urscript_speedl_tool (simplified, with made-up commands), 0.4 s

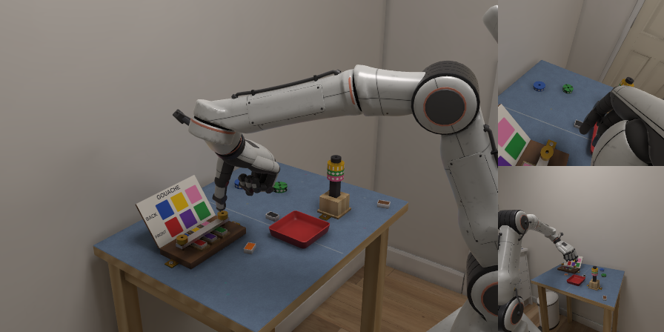R -47 622 1183, -19 96 19, 70 0 71, 46, tips 21 20 176, 22 112 176, 9 62 105, -14 57 92, -30 56 84. Camera 739, -1 42 91, 100 3 0

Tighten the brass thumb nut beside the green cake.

speedl(in_tool([-0.052, 0.000, -0.077, 0.20, 0.42, -0.50]), a=5)
rq_move(171)
set_thumb([0.000, 0.000, 0.000])
set_index([0.000, 0.000, 0.000])
set_middle([0.000, 0.000, 0.000])
set_ring([0.000, 0.000, 0.000])
set_little([0.000, 0.000, 0.000])
